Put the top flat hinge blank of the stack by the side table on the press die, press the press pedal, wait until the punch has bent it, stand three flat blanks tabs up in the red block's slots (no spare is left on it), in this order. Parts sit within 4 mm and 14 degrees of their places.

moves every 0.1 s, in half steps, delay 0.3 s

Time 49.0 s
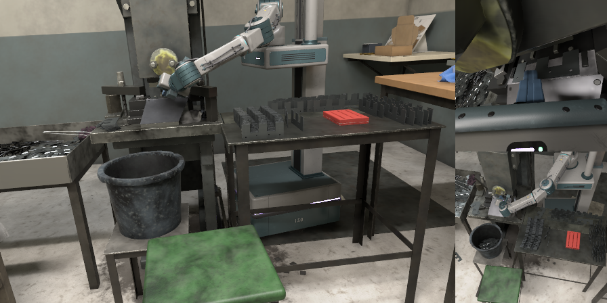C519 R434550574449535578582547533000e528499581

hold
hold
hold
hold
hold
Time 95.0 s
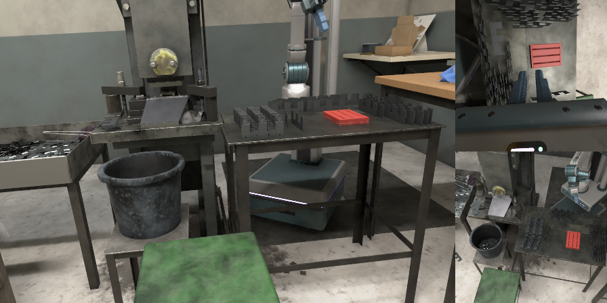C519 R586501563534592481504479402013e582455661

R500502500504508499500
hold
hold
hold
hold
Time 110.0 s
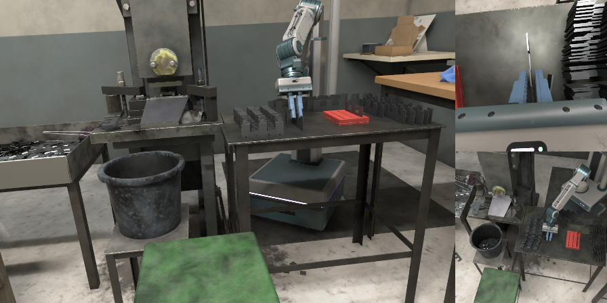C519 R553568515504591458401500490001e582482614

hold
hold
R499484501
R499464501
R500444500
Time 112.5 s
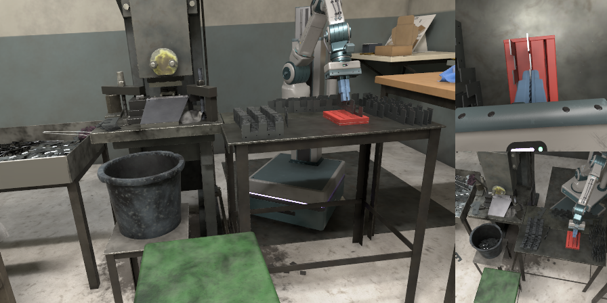C519 R596559530504593465401500489001e604470631

R501522499
R500524497
R499516499
R500510500
R500508497
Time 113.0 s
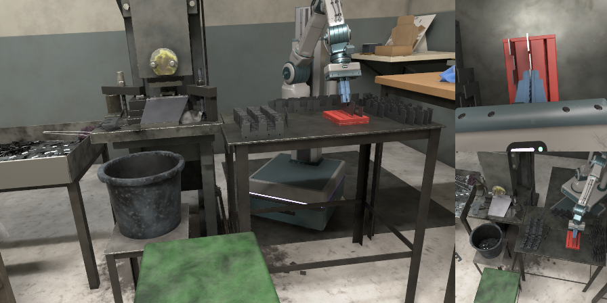C519 R597561530504593465401500489001e604471630

R501506496497500500500
R501504496
R500502497494500500500
R499506499492500500500
R500508500490500499500
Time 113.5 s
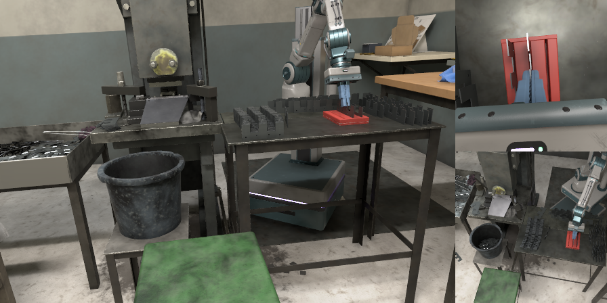C519 R597563529504593464401500488001e604472629

R500508500492500500500
R500510500
R500512500
hold
R500506500499500499500
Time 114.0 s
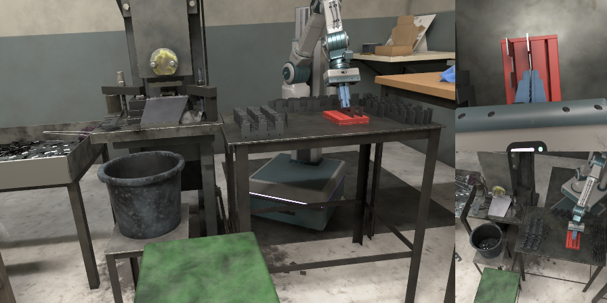C519 R597565529505591459401500488001e603470631

hold
hold
hold
hold
hold
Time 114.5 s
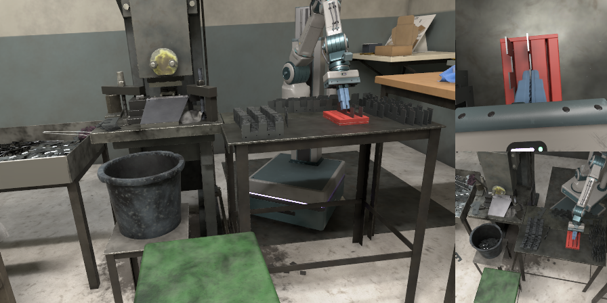C519 R597566529505590458401500488001e603471630

hold
hold
R499504501500500500512
hold
hold
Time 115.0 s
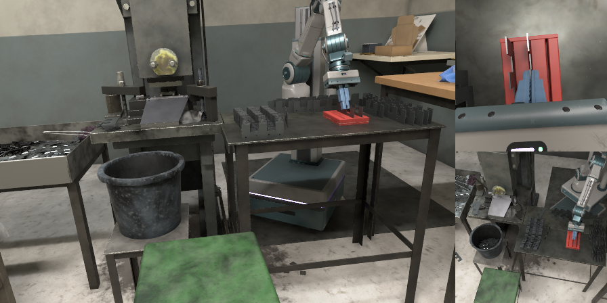C519 R597566529505590458401500488001e603471630

hold
R500498500
R500478500
R497456500
R483446500500502500500
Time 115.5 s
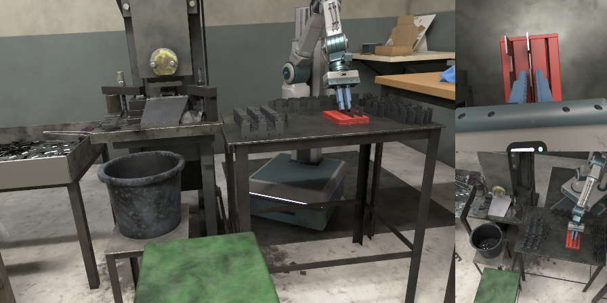C519 R597566530505590458401500488013e603471630

R466452500500506500500
R438464500500510500500
R415480502500514500500
R402488501500516500500
R405488501500516500500
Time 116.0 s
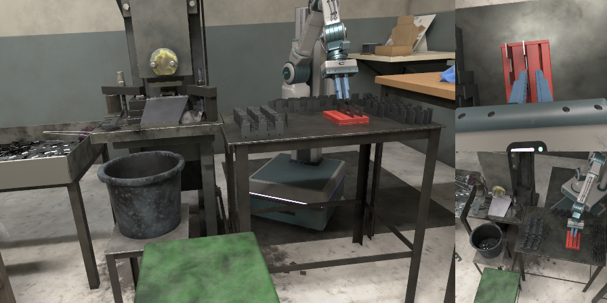C519 R593556529504590457400500490013e602468634

R409488500500514500500
R417490501500512500500
R436494501500510500500
R456496501500508500500
R477500500
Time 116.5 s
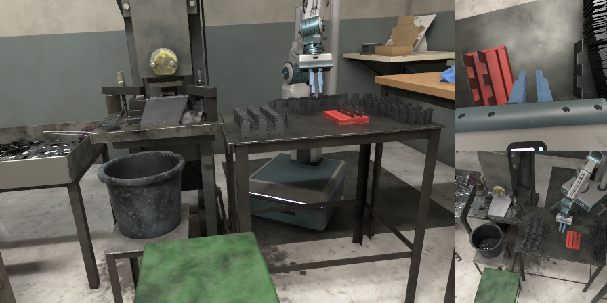C519 R569551529499590457400500504013e595467633

hold
hold
hold
hold
hold
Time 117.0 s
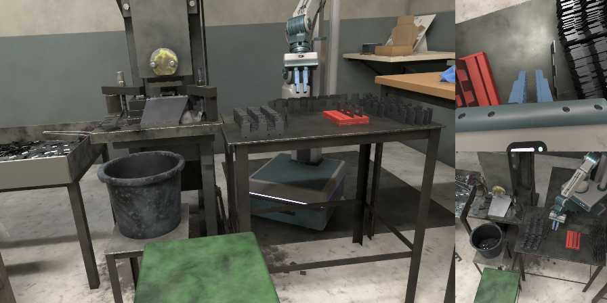C519 R559550530496590457400500509013e592468632

hold
hold
hold
R482514498
R462528498
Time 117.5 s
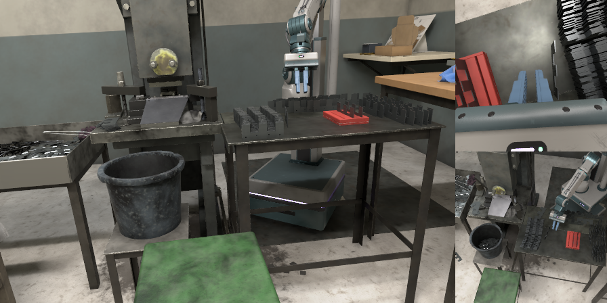C519 R559550530496590457400500509013e592468632

R445542498501502501500
R445546498
R458550497
R476548498
R492546500
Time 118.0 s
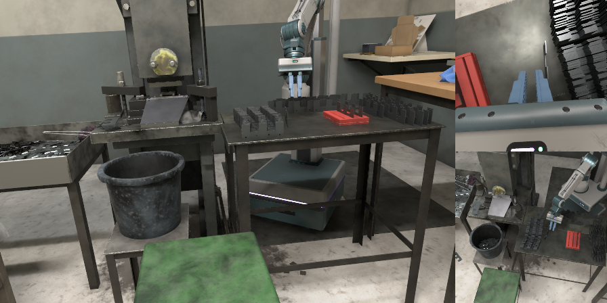C519 R554553529496591458400500509013e589470629

R499540501
R501526501
R500514500
hold
hold
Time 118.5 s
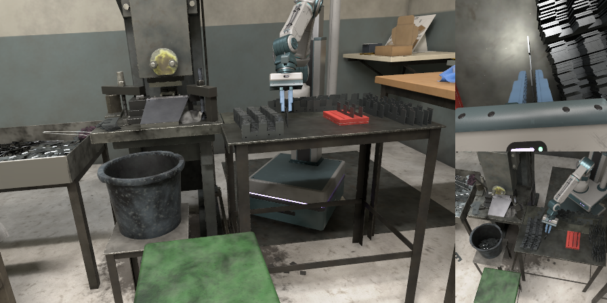C519 R546565529495591458400500510013e585473623

R500500500500500500487
hold
R500502500
hold
hold
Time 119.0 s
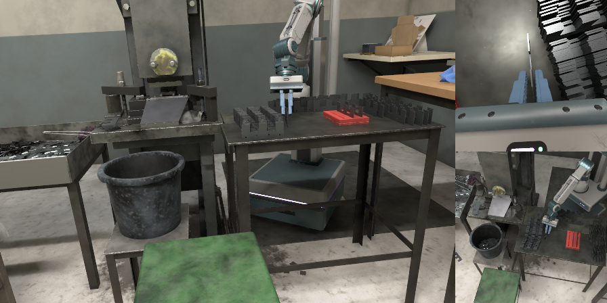C519 R546568529495591458400500510012e585474623

hold
hold
R501484501
R501464501500498500500
R500446500
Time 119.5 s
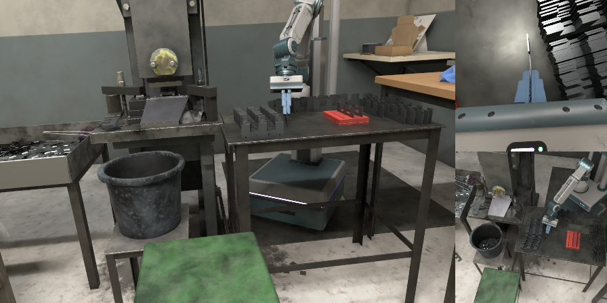C519 R546568529495591458400500510001e585474623

R501438501501498499500
R521434502501496499500
R544442502500494500500
R575468499500490500500
R591492500503488500500
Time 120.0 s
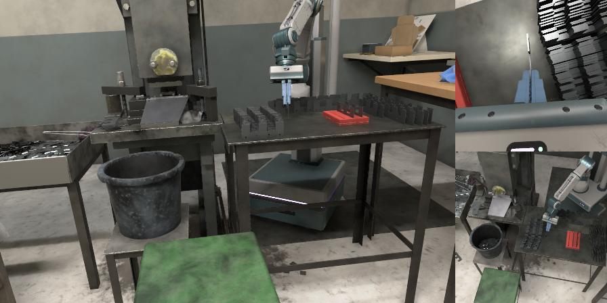C519 R547557529496591458400500509001e586471626

R599504500503486500500
R599504500503486500500
R599504500503486500500
R596510500503486500500
R579524500504488499500
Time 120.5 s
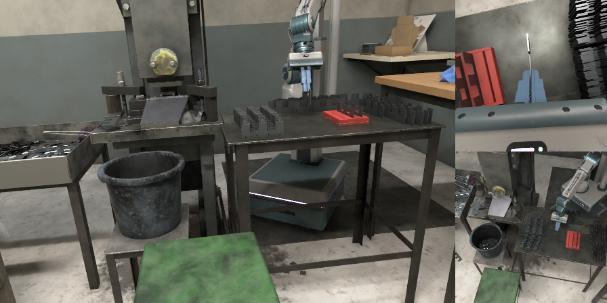C519 R566550529500591459400500500001e592468632

R557538500506492500500
R530544499506496500500
R510538499
R499524499501500499500
hold
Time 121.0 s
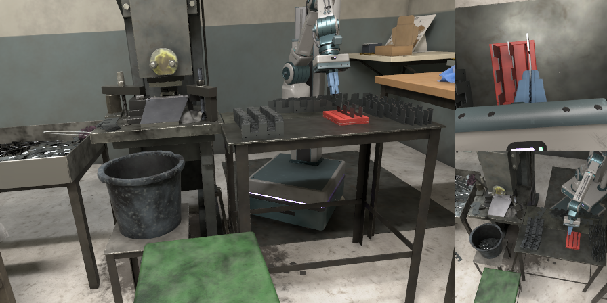C519 R588554529504593463401500489001e600469632

R500500500500500500500
hold
hold
hold
R500512500
